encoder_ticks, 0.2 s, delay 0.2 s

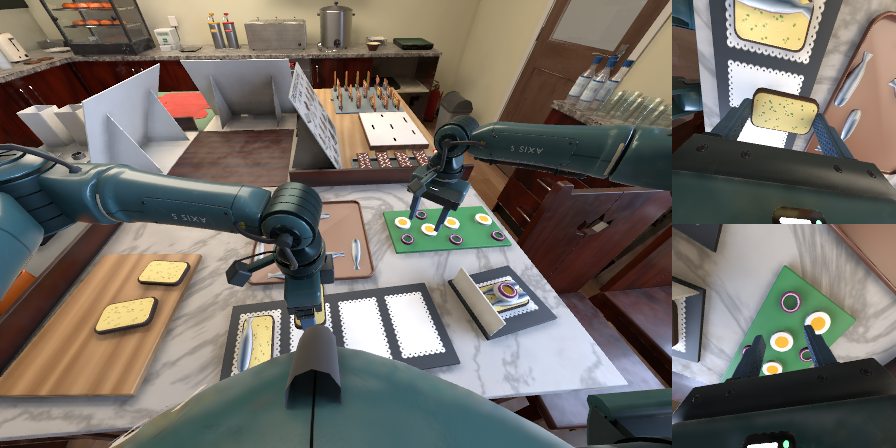R joints 97 45 -107 90 -84 78 -94, 508 -249 69, 0 0 -100, 68 73 0, 54. L joints 89 22 -96 122 -94 85 12, 313 29 72, 0 -1 -100, 100 4 0, 85. Torso joints 388. Base. Camera 110 -5 468, 70 -5 -71, -7 -100 0
3155,2565,830,3070,1087,2938,977,54,3060,2303,960,3435,978,3012,2184,85,388,0,0,2048

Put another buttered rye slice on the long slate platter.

3122,2592,837,2917,1091,2939,811,54,3038,2032,970,3224,980,3020,2255,84,388,0,0,2048
